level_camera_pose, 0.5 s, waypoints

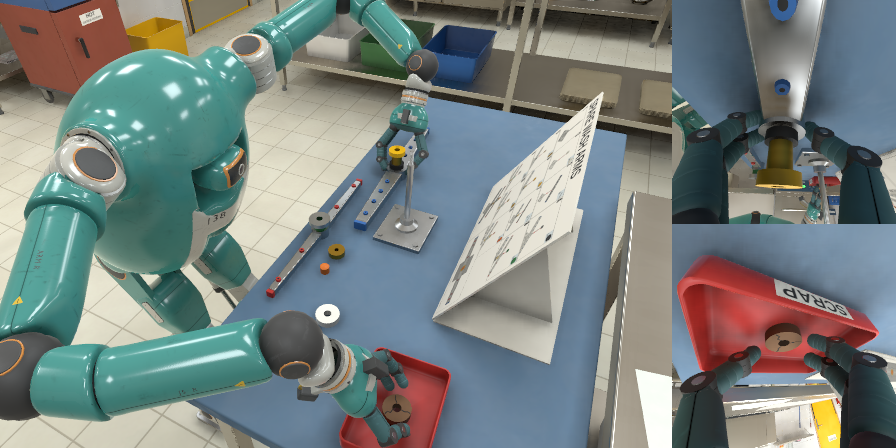R 63 633 337, 55 82 13, -7 -11 99, 49, tips 0 -34 145, 12 33 146, -12 30 146. L 123 639 937, -24 85 -47, 89 0 -46, 40, tips 0 28 145, 12 -29 146, -12 -28 146. Base. Camera 663, -2 66 76, 100 4 0
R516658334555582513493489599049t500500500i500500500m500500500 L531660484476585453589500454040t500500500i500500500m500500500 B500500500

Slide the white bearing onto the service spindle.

R513644340554582516488489599057t500496500i500502500m500506501 L531660484476585453589500454025t500470489i500525492m500524492
